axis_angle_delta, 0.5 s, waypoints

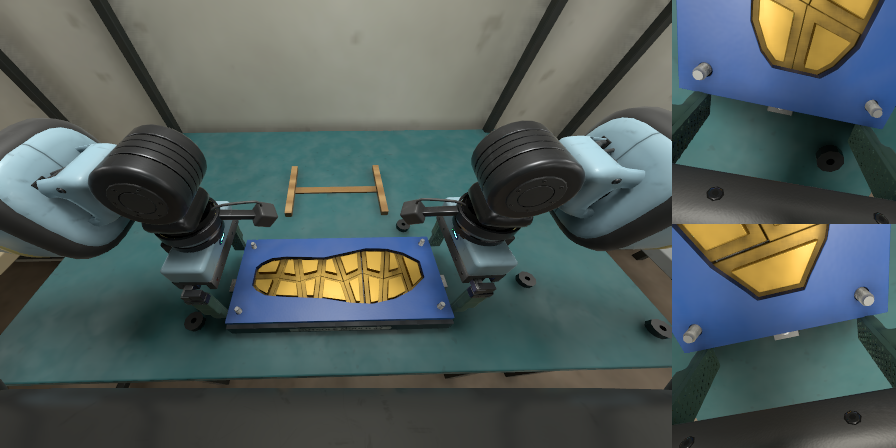R 384 -187 48, -1 -4 -100, 100 2 -1, 110. L 374 176 49, -1 4 -100, -100 -2 1, 110. Base. Head 0 52. Camera 209 0 394, 62 0 -78, 0 -100 0

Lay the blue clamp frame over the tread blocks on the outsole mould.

right position: -0.1 0.7 -0.2; rotation: 1.00 -0.09 0.00 1.8; gripper: 11.0
left position: 0.0 -0.8 -0.3; rotation: -1.00 -0.06 -0.05 1.8
base: 0.0 0.0 0.0
